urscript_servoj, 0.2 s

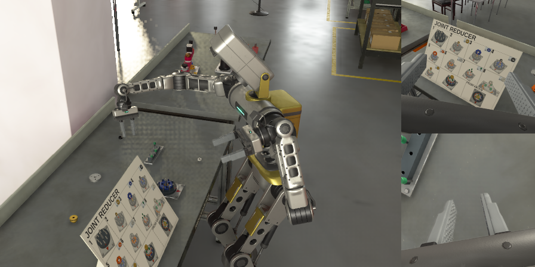R joints 75 55 -72 64 -80 90 -88, 513 -361 901, -3 35 -94, 99 11 1, 36. L joints 17 58 53 143 -101 96 18, 341 358 1210, 95 -11 -29, -14 -98 -10, 110. Torso joints 386. Base. Camera 791 1441 1951, -29 -82 -50, -95 32 2
servoj([1.3055, 0.9564, -1.2628, 1.1236, -1.3926, 1.5677, -1.5366]) # right
rq_move(172) # right
servoj([0.2885, 1.0122, 0.9234, 2.4879, -1.7609, 1.6796, 0.3062]) # left
rq_move(0) # left
set_torso([0.386])
set_base([0.000, 0.000, 0.0000])

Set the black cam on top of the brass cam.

servoj([1.2942, 0.9811, -1.2469, 1.0637, -1.3800, 1.5327, -1.4700]) # right
set_base([0.000, 0.000, -0.0003])
